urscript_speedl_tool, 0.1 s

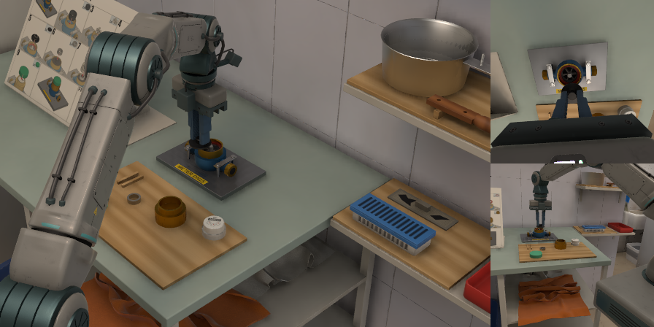R -76 889 1384, 0 100 -1, 71 -1 -70, 17. Base. Camera 1786, 1 57 82, 100 -2 0

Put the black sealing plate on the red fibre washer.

speedl(in_tool([0.067, -0.004, 0.033, 0.00, 0.00, 0.00]), a=5)
rq_move(229)
set_base([0.000, 0.000, 0.00])
